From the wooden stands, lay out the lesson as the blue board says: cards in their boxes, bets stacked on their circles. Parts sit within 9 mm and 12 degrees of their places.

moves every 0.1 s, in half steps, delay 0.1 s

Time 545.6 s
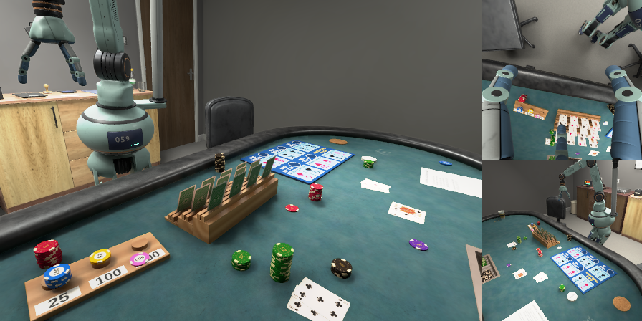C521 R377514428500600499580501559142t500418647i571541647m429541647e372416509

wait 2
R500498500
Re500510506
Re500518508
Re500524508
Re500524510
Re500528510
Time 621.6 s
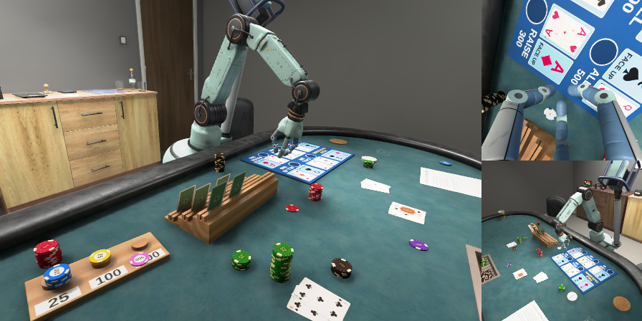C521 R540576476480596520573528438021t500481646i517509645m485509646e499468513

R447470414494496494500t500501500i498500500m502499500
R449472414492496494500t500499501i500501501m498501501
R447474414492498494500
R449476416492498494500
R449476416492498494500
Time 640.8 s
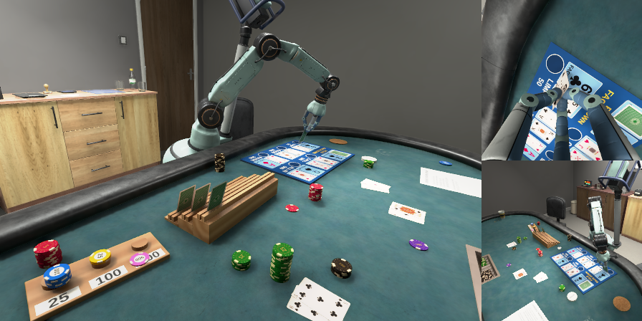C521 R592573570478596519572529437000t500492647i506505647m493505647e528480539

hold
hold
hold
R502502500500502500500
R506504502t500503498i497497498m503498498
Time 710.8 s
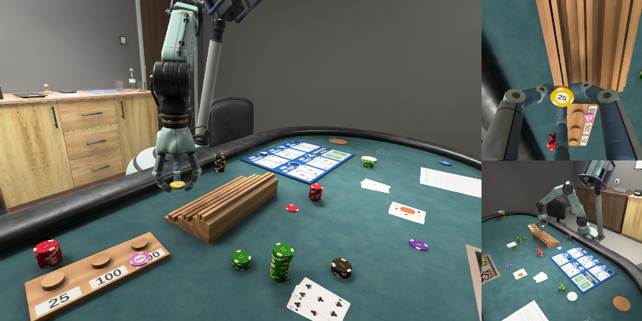C521 R466571395499600499526499403033t500476647i522513646m478513647e457464473

R557496594
R557496592
R557498594
R559498594
R559500592
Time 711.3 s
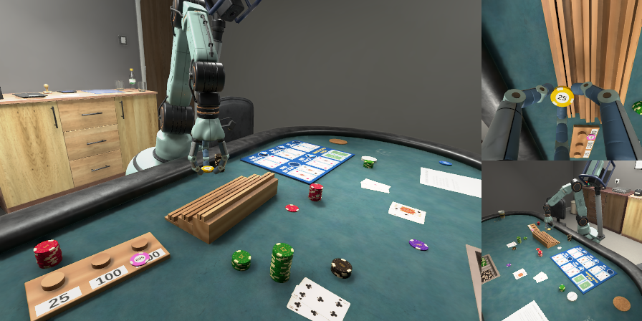C521 R482570421499600499526499403033t500476647i522513646m478513647e453460491

R559500592
R559500592
R559502592
R557504592m503497499
R559502594
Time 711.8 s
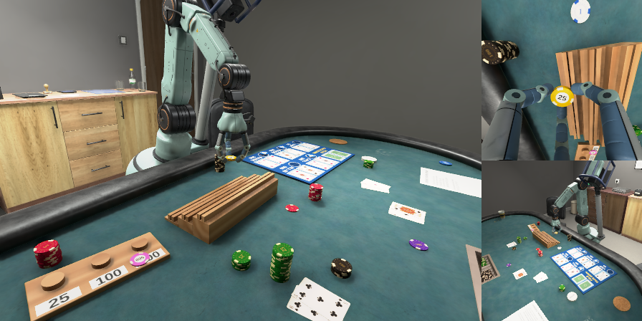C521 R497570444499600499526499403033t500476647i522513646m478513647e446459496

R559504592
R559504592
R561504592
R561506592
R561506594
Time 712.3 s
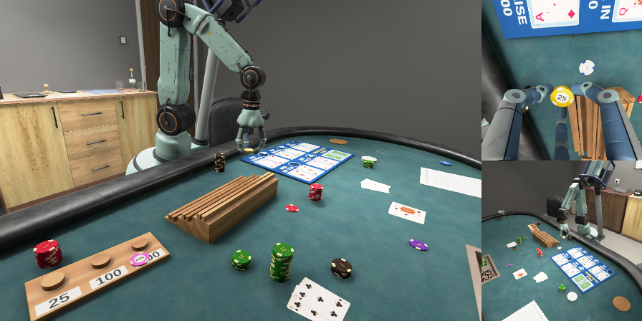C521 R515572472500600499526499403034t500476647i522513646m478512647e446459489

R561506592
R561508594502500500500
R563508596
R561508592
R561510592
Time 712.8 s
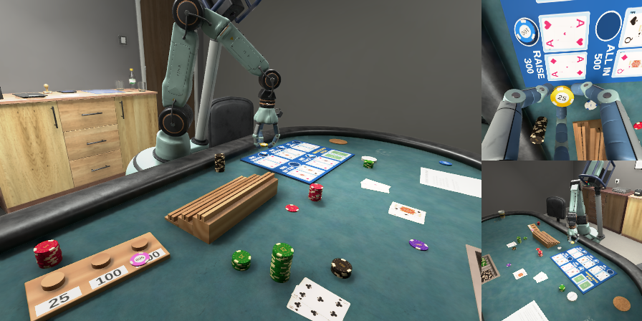C521 R531573498499600499526499403034t500476647i522513646m478512647e462462488

R561510594
R561510594
R561512594
R561512594
R561512594
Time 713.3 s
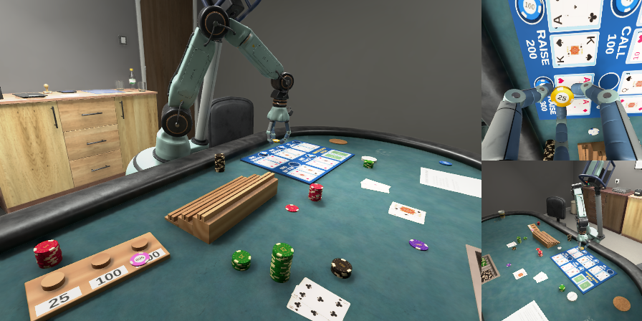C521 R547576523499600500526500403034t500476647i522513646m478512647e480468497

R561512592i497498499m505498498
R559514594
R559516594
R559516594
R561516594
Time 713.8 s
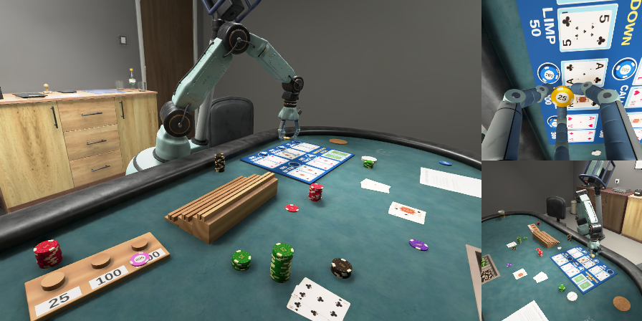C521 R563580549499600500526500403033t500476647i522513646m478513646e497480512

R559518594
R559520592
R555522586
R549524580
R536522558
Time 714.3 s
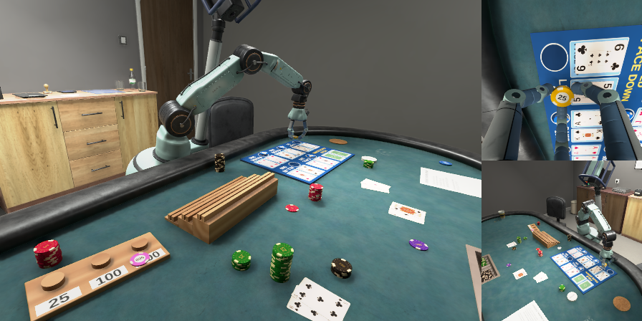C521 R579585574499600500526500403033t500476647i522513646m478513646e510500530

R524518536
R512510518
hold
hold
hold
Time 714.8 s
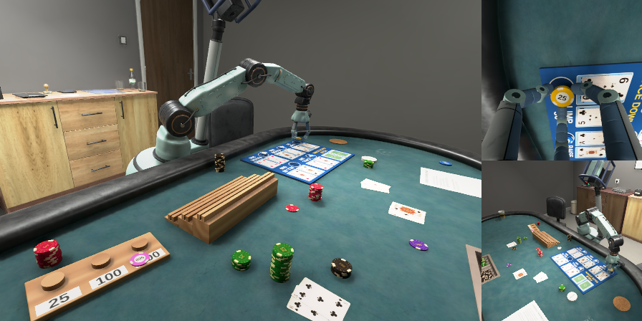C521 R583588581500600500526500403033t500476647i522513646m478513646e512506534

Rm503497499
hold
hold
R500508502
R500516504
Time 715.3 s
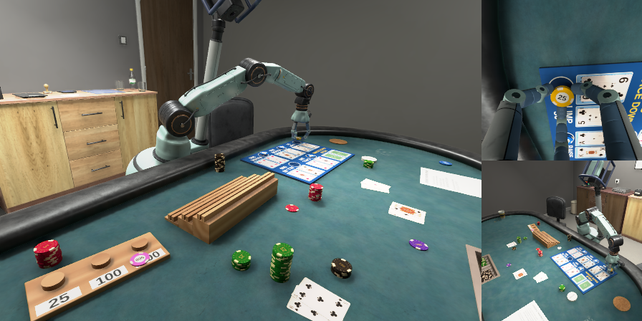C521 R583588581500600500526500403034t500476647i522513646m478513647e513506534

R500514504
R500508500
R500504500
R500504500i497499499m503498499
Rt500501500i499500500m501499500
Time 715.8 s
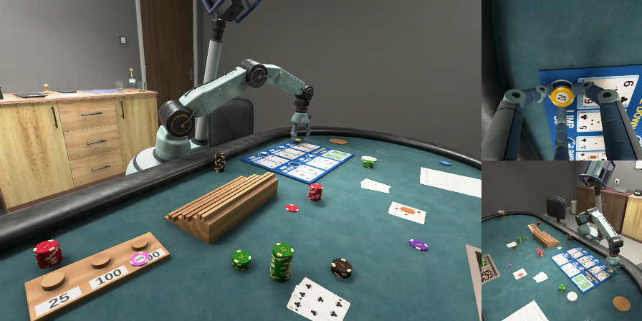C521 R583591581500600500526500403034t500476647i522513646m478513647e513507534

Rt500499500i501500500m499501500
Rt500496500i503501500m497502500
Rt500495500i505502500m495503500
Rt500494500i505503500
Rt500496500i502501500m498501500
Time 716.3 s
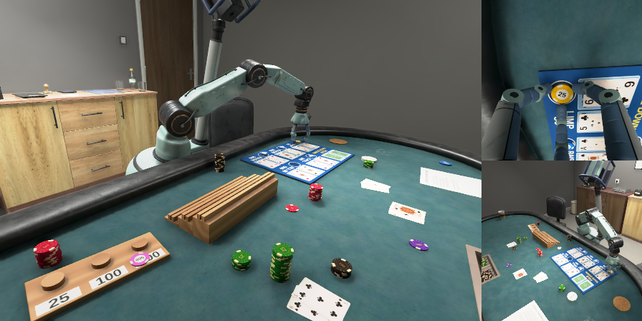C521 R583591581500600500526500403042t500472647i525515647m474515647e513507534

hold
R500498500
R500492500
R500486500
R500484500t500501500
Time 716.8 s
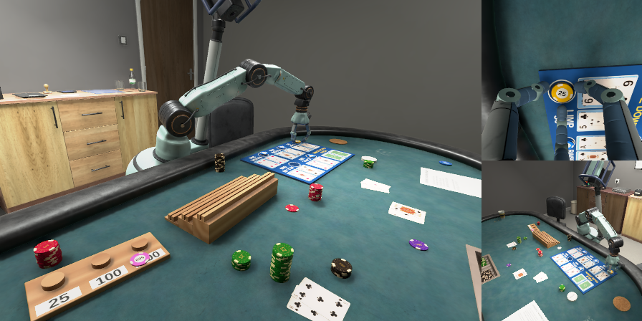C521 R583590581500600500526500403046t500469647i527515647m473515647e513506534

R500486500
R500492500
hold
hold
R492488484500498500500
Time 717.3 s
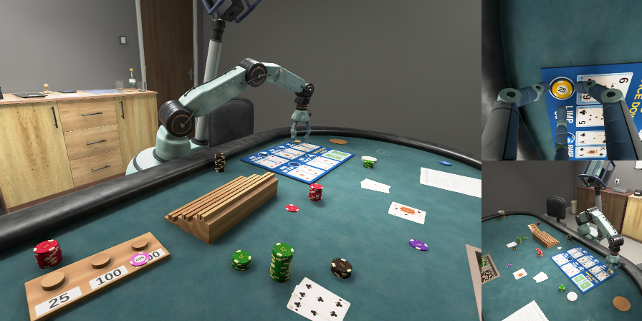C521 R583588581500600500526500403045t500470647i527515647m473515647e512506534

R480474466500496500500
R468464442500492500500
R457460422500488500500
R451460414500488500500
R451462410500488500500
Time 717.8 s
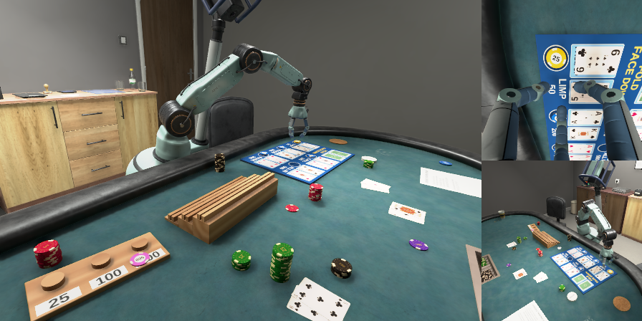C521 R574579565501600501533500406045t500470647i527515647m473515647e504488520

R451464412500488502500
R453468416498490502500
R462476432498492502500
R474484452500494502500
R488492478
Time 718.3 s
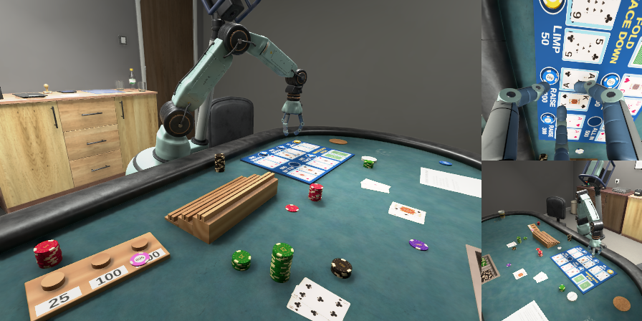C521 R563571545500600501542501409045t500470647i527515647m473515647e491475507

hold
R500500500498500500500
hold
hold
Rt500499500
Rt500492502i506504502m494503502
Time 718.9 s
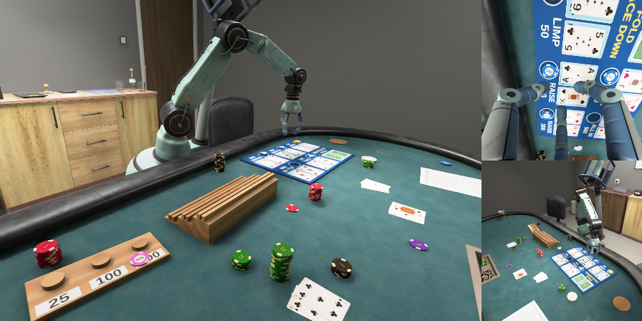C521 R562571544500600500542500409045t500470647i527515647m473515647e491475506

Rt500479504i521512504m480512504
Rt500458502i532519502m465520502
Rt500457498i537521498m463521498
Rt500472496i527516496m473515496
Rt500486496
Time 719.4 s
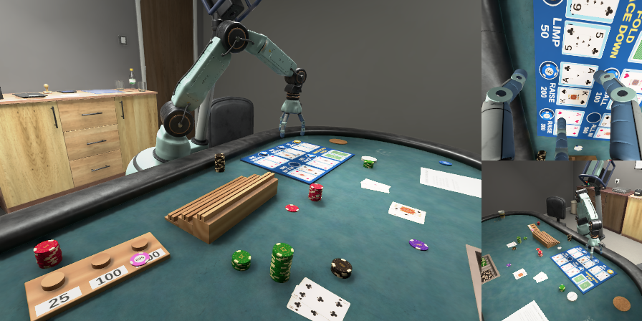C521 R562571544500600500542500409137t500423648i565538649m434538649e491475506

Rt500494498i506503498m495503498
hold
hold
R490498482500498500500t500510501i493496500m507496500
R478494460500496500500t500514500i490494500m510494500
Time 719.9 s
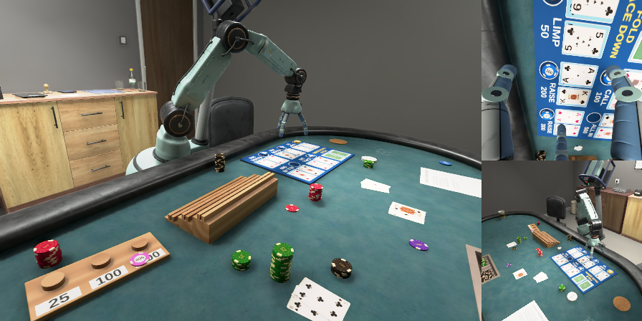C521 R562571544500600500542500409142t500417646i571541647m429540647e491475506

R464488434500494500500i490495500m509495500
R455488418500492500500t500508499i491495499m509495499
R451488410500492500500t500506500i491495500m509495500
R449490408500492502500t500505500i491494500m509495500
R451490408498492502500t500505500i490494500m510495500
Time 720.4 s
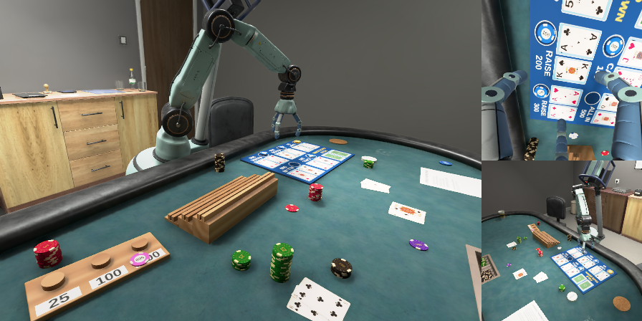C521 R551568524501600501548500412112t500434647i555532647m445531647e479468496

R451490408498490500500t500507500i490494500m509495500
R449492406500490500500t500508500i490495500m509495500
R449494408500492502500t500508500i490494499m510494500
R451494410498492502500t500508500i490494495m510494497
R451494408498492502500t500508500i490494491m510494493
